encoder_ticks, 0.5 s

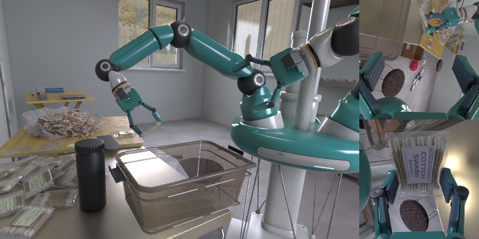R joints 48 40 71 11 88 -82, 396 -462 160, -7 66 -75, 52 -61 -59, 60. L joints -28 37 104 64 38 -33, 444 -180 305, 0 -85 -52, -16 -51 84, 96. Torso joints 469. Camera 1007 -103 356, -90 -38 -23, -39 92 4
2589,2500,2852,2176,3053,1114,60,1724,2463,3232,2775,2477,1673,96,469

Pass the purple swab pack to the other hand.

2565,2479,2963,2348,3111,1201,60,1777,2603,3246,3119,2647,1247,96,469
